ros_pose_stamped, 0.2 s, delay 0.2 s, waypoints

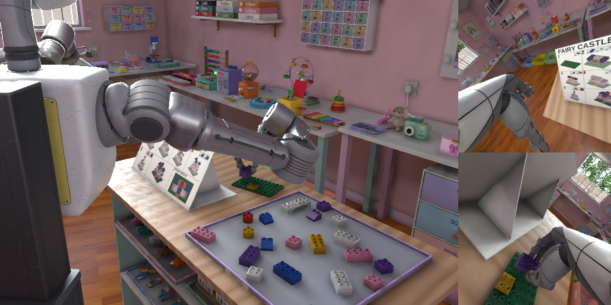R 613 -418 61, -1 1 -100, 52 86 0, 25, tips 15 28 134, 27 69 135, 8 70 135, -11 46 60. L 553 107 315, 0 0 -100, -100 0 0, 104, tips 9 10 133, 25 -112 135, 6 -113 135, -11 -113 131. Base. Camera -726 -490 634, 93 10 -36, 10 -99 0
right_pose: {position: {x: 0.6132, y: -0.4180, z: 0.0614}, orientation: {x: -0.268, y: -0.963, z: -0.002, w: 0.006}}
right_gripper: {position: 0.0249}
right_thumb: {thumb_x: 0.0149, thumb_y: 0.0282, thumb_z: 0.1336}
right_index: {index_x: 0.0267, index_y: 0.0690, index_z: 0.1353}
right_middle: {middle_x: 0.0080, middle_y: 0.0698, middle_z: 0.1352}
right_ring: {ring_x: -0.0108, ring_y: 0.0462, ring_z: 0.0601}
left_pose: {position: {x: 0.5526, y: 0.1071, z: 0.3147}, orientation: {x: 0.707, y: -0.707, z: -0.002, w: 0.000}}
left_gripper: {position: 0.1037}
left_thumb: {thumb_x: 0.0088, thumb_y: 0.0099, thumb_z: 0.1331}
left_index: {index_x: 0.0249, index_y: -0.1124, index_z: 0.1349}
left_middle: {middle_x: 0.0065, middle_y: -0.1126, middle_z: 0.1353}
left_ring: {ring_x: -0.0113, ring_y: -0.1132, ring_z: 0.1313}
base: {forward: 0.0000, left: 0.0000, turn_left: 0.000}

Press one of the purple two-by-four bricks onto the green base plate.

right_pose: {position: {x: 0.6203, y: -0.4151, z: 0.0568}, orientation: {x: -0.284, y: -0.959, z: 0.001, w: -0.001}}
right_gripper: {position: 0.0107}
right_thumb: {thumb_x: 0.0209, thumb_y: 0.0702, thumb_z: 0.1147}
right_index: {index_x: 0.0226, index_y: 0.0473, index_z: 0.1273}
right_middle: {middle_x: 0.0061, middle_y: 0.0486, middle_z: 0.1257}
right_ring: {ring_x: -0.0108, ring_y: 0.0460, ring_z: 0.0604}
left_pose: {position: {x: 0.5517, y: 0.1070, z: 0.3149}, orientation: {x: 0.707, y: -0.707, z: -0.001, w: 0.001}}
base: {forward: 0.0001, left: -0.0002, turn_left: 0.001}
